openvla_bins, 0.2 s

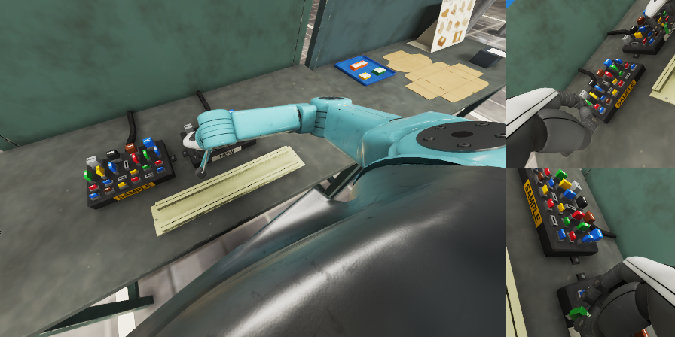R -154 -37 544, 7 39 92, -84 -47 27, 4, tips 15 36 124, 25 54 126, 6 55 125. L -428 162 241, 0 54 84, 21 82 -53, 0, tips 33 -78 95, 29 -110 121, 6 -40 64. Base. Camera 529, 0 -54 -84

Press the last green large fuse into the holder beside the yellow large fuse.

119 117 131 128 113 105 0 128 128 128 128 128 128 128 128 128 128 128 128 128 128 128 0 128 128 128 128 128 128 128 128 128 128 128 128
